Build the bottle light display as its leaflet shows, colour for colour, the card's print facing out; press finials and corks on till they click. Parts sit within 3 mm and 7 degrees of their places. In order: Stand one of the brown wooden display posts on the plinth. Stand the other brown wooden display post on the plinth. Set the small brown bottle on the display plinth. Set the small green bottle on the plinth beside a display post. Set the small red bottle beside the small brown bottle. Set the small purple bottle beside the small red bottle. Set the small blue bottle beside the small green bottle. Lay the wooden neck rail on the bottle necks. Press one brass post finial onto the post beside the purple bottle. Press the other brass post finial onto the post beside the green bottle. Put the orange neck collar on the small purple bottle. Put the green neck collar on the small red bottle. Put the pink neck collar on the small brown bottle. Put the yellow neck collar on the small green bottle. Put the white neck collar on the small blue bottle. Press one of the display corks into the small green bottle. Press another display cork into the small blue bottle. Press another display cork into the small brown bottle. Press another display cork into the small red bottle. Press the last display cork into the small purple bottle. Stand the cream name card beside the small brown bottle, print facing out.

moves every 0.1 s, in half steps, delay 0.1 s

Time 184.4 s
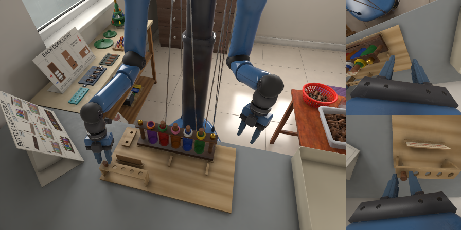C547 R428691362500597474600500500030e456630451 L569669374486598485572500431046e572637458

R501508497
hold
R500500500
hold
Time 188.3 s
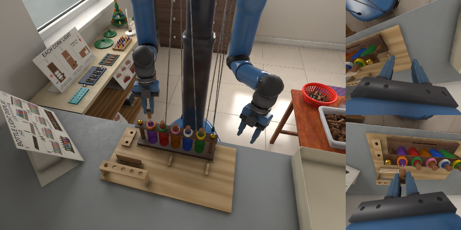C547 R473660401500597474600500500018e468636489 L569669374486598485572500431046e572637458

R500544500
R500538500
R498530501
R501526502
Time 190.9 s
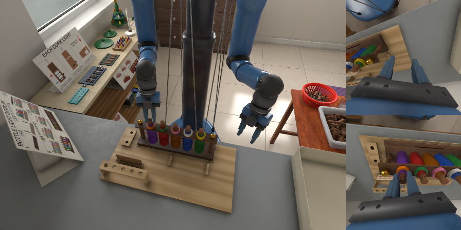C547 R473674401500597474600500500026e467636494 L569668374486598485572500431046e572637458

hold
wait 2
R499486503500498500500
R498470505502494499500
R490456503504482500500
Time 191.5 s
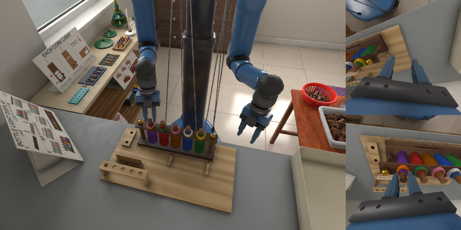C547 R473671402501597475600500502026e468636494 L569668374486598485572500431046e572637458

R480448497505472502500
R471454483507468501500
R463470472507466501500
R461488464508464503500
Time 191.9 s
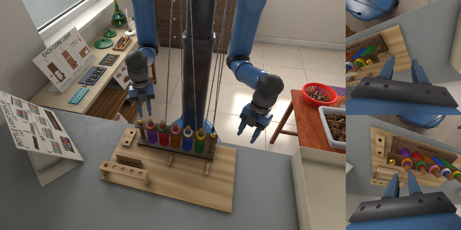C547 R467661399505598479597500526026e468637483 L569668374486598485572500431046e572637458

R463502463508464503500
R465512464506464503500
R471520466506464503500
R474528468506464503500
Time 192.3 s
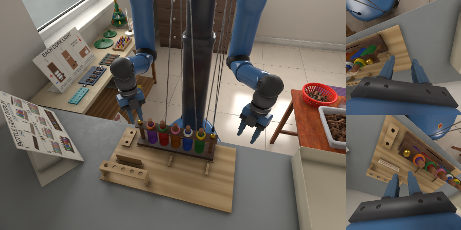C547 R459664391508599487586499552026e466636471 L569669374486598485572500431046e572637458

R475532470505466504500
R478538471504466507500
R481540472504464507500
R481544472505464504500
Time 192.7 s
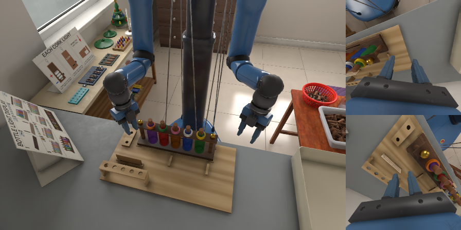C547 R454672384507600493568500573026e465634464 L569669374486598485572500431046e572637458

R481548472505464504500
R481556472504464507500
R482562473502464508500
R484564474501466506500
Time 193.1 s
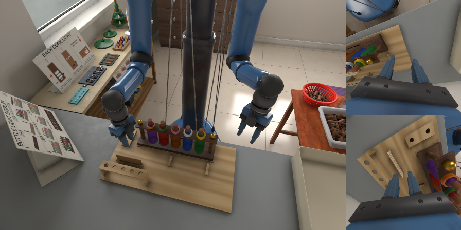C547 R450684378504600498545499589026e463632457 L569669374486598485572500431046e572637458

R485564476501470506500
R489550483501478506500
R494532489500486504500
R497520495499490503500
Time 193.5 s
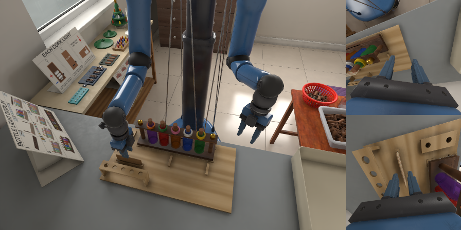C547 R448696374500600500529499596026e462631452 L569669374486598485572500431046e572637458

R498512496498494501500
hold
R500500500500500500500
hold
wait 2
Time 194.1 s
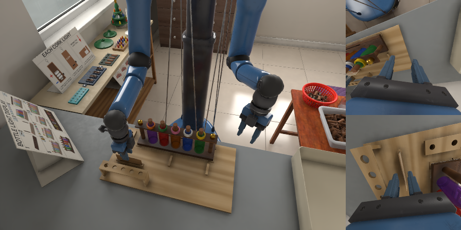C547 R447697373500600500526500597026e462630451 L569669374486598485572500431046e572637458

R502512499
R502522499500500500474
R500520500
R500514500
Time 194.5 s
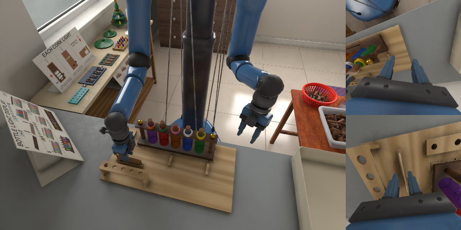C547 R448701373500600500526500597026e462630451 L569669374486598485572500431046e572637458

hold
hold
hold
hold
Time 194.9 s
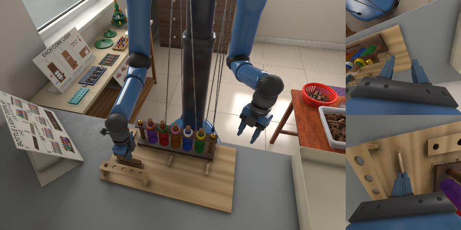C547 R448702373500600500526500597002e462630451 L569669374486598485572500431046e572637458

hold
hold
R500480500
R499464503
R495468516
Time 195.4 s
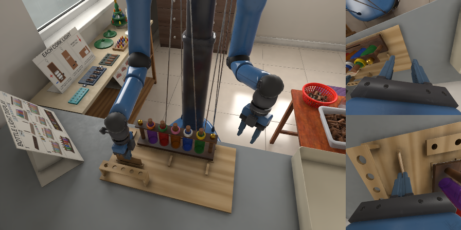C547 R448698373500600500526500597002e462630451 L569669374486598485572500431046e572637458

R488480533498500501500
R479482559
R473480582498500501500
R476480596496500500500
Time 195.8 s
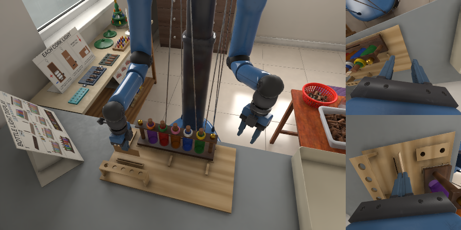C547 R443693385500600498526502597002e463634464 L569669374486598485572500431046e572637458

R478478601
R487478601498500501500
R500482595496500502500
R517486581496500502500
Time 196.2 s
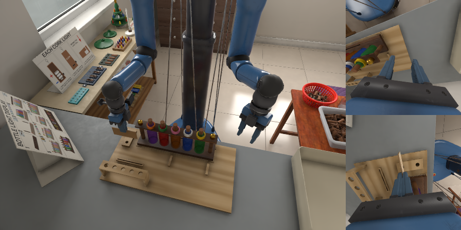C547 R441689407499600495526505596002e469637485 L569668374486598485572500431046e572637458

R538490564496500502500
R562492542496500502500
R583496525496500502500
R597500508496500500500
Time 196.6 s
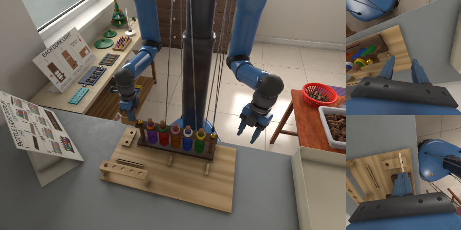C547 R454687417497600492526509596002e472635500 L569668374486598485572500431046e572637458

R604500496493500499500
R606500487493500499500
R606502483493498499500
R602508474494498501500
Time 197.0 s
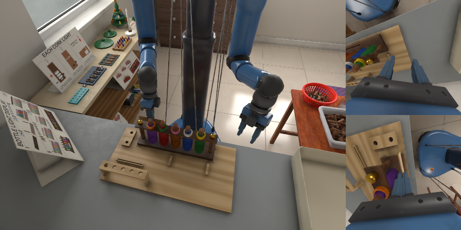C547 R477687415496599487526514596002e465635502 L569668374486598485572500431046e572637458

R600514466496500500500
R593518463496500497500
R583520464496500497500
R562516472
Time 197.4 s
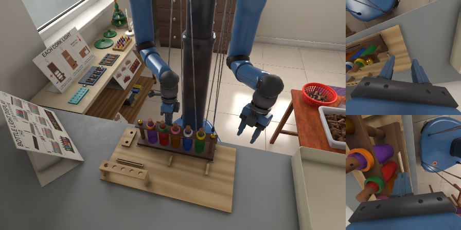C547 R496691408495599484525517595002e465636490 L569669374486598485572500431046e572637458

R542510481
R523506488
R512504494
R505502497
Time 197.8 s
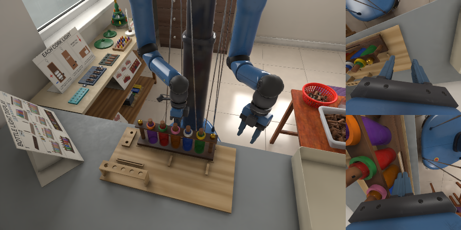C547 R503692405496599483526517595002e467637485 L569669374486598485572500431046e572637458

hold
hold
R500500500
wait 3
R500510500
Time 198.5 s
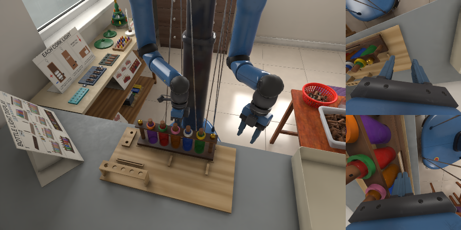C547 R503693405496599483526517595002e467637485 L569669374486598485572500431046e572637458

R499518498500502500500
R499518498
R500514500
R502508504
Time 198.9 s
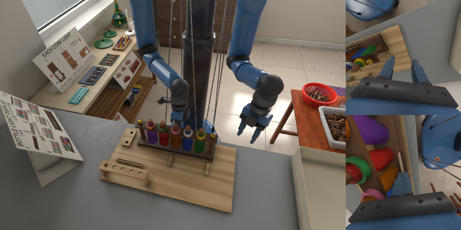C547 R503696405496599483526517595002e468637485 L569669374486598485572500431046e572637458

R503502505
R501502506500500500500
R501502506
R501504502
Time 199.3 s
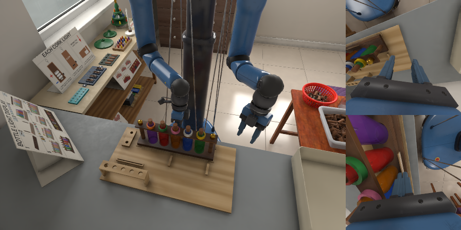C547 R503697406495598483526518595002e467637486 L569669374486598485572500431046e572637458

R499506498
hold
hold
hold
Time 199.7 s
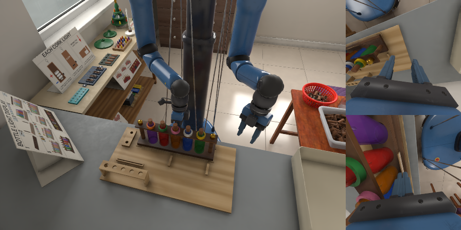C547 R503697405496598483526517595002e467637485 L569669374486598485572500431046e572637458

R500500500500502500509
R499500498
R498500496
R499500494496502502500
R499502494495500503500
R499504494494500501500
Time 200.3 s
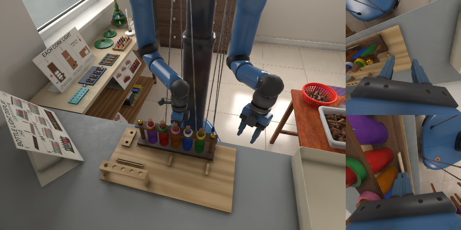C547 R503698405495598482526519595003e468637485 L569669374486598485572500431046e572637458

R498504496496500500509
R498504496496500502500
R499504498496500502500
R499504498
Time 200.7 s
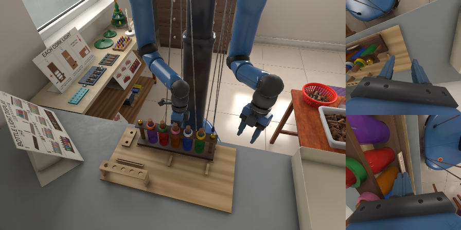C547 R503699404494598479526522594004e467637486 L569668374486598485572500431046e572637458

R500504500
R500506500
hold
hold
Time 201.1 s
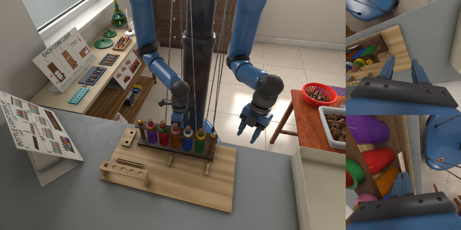C547 R503700404494598479526522594004e467637486 L569668374486598485572500431046e572637458

R500500500500500500510
hold
hold
hold
R500500500
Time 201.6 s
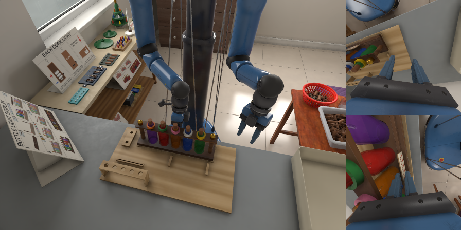C547 R503700404494598479526522594014e467637486 L569669374486598485572500431046e572637458

hold
hold
R501488502
R501476506
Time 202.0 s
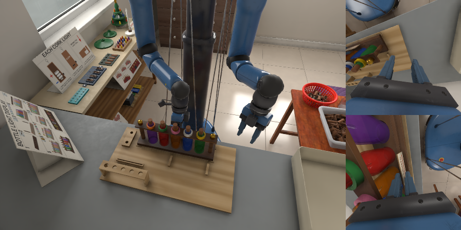C547 R503699404494598479526522594014e467637486 L569669374486598485572500431046e572637458

R493474513500504500500
R484476517501508497536
R473472526503512496500
R459466535504516495500
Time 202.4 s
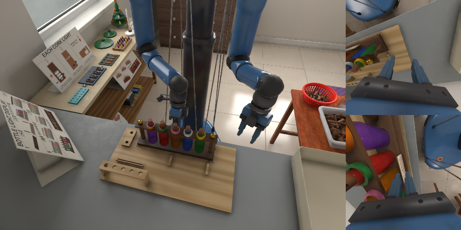C547 R499693408495598480531521593022e465636490 L569669374486598485572500431046e572637458

R446458544505524493500
R439452552506528490500
R441454551505530488500
R444456547505534488500
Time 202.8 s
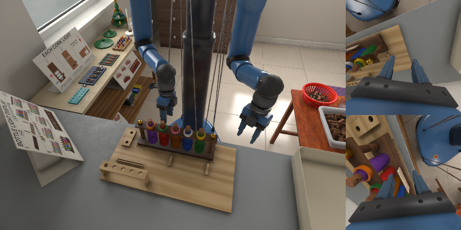C547 R487683418499599484551514585050e462634503 L569669374486598485572500431046e572637458

R444458545505534488500
R447460541503532489500
R448460538502532490500
R450462533502534490500
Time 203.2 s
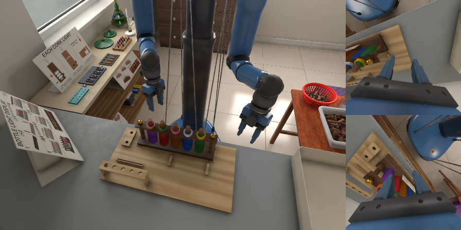C547 R475673428504599486571507570050e466631514 L569669374486598485572500431046e572637458

R455466526502532490500
R460472519500528491500
R471480513499520494500
R481488507501512497500
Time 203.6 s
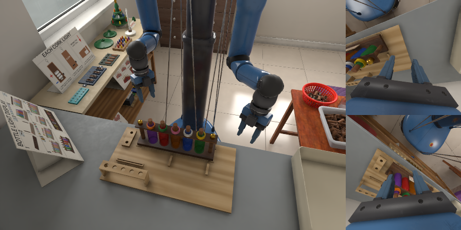C547 R466667432508598485585501553050e474630517 L569668374486598485572500431046e572637458

R488492504502508499500
R495494503499506498500
hold
hold
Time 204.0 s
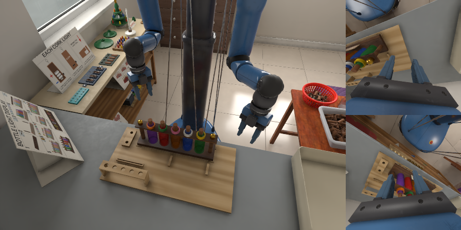C547 R465666433509598484587500549050e475630518 L569669374486598485572500431046e572637458

R500500500
hold
hold
hold
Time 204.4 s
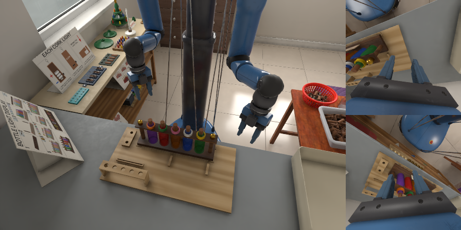C547 R465666433509598484587500549050e475630518 L569669374486598485572500431046e572637458

hold
hold
hold
hold
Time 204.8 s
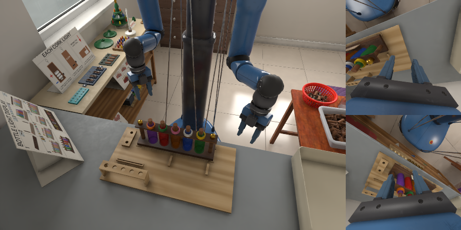C547 R465666433509598484587500549050e475630518 L569669374486598485572500431046e572637458

done
